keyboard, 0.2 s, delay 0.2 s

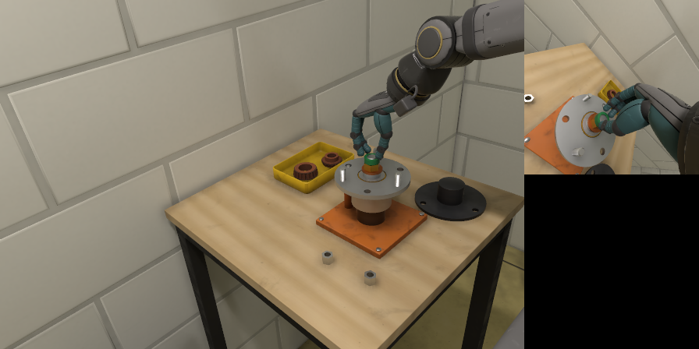R 144 351 629, 0 100 0, -65 0 76, 17, tips 12 25 105, 20 56 107, 6 53 106. Base. Camera 504, -6 51 86, 99 12 0

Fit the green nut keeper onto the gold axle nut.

> z18 thumb 1 2 -1 index 0 -1 -1 middle 0 -6 -1
